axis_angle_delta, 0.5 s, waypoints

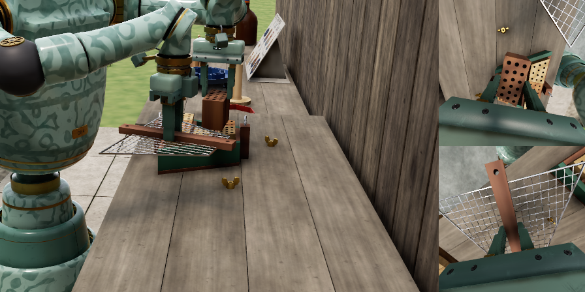R 503 -151 162, 0 0 -100, -9 100 0, 25. L 482 92 187, 0 -1 -100, -97 -26 0, 48. Base. Camera 1044 -1103 518, -40 86 -33, 90 43 4

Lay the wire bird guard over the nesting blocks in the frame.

right position: 0.0 0.0 0.1; rotation: -0.29 -0.47 -0.83 0.1; gripper: 0.1
left position: 0.0 0.0 0.1; gripper: 3.8
base: -5.0 2.3 8.1
